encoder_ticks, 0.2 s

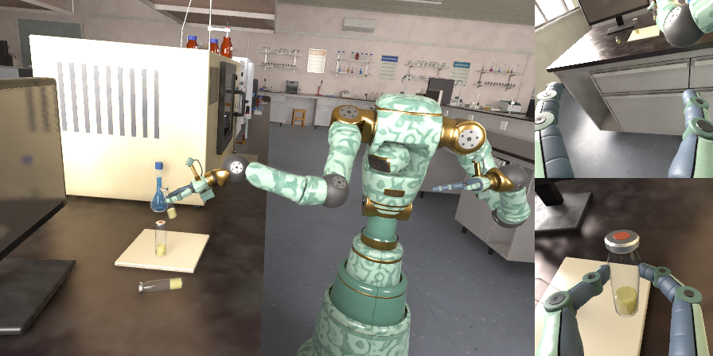R joints 61 1 71 89 -35 -43 77, 408 -576 97, 38 -82 -43, -92 -37 -11, 16, tips 0 -13 96, 0 14 96. L joints 5 39 0 144 -93 53 -135, 307 65 175, 39 -91 -15, -88 -32 -34, 83, tips 0 50 96, 0 -49 97. Torso joints 353. Camera 1127 -261 391, -95 -12 -28, -15 99 8
2743,2059,2861,3057,1646,1559,2921,16,0,-13,96,0,14,96,2101,2492,2052,3689,986,2655,507,83,0,50,96,0,-49,97,353

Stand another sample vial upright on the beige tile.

2672,2078,2828,3024,1759,1648,2881,2,0,0,90,0,-5,88,2101,2492,2052,3689,986,2655,507,83,0,50,96,0,-49,97,353
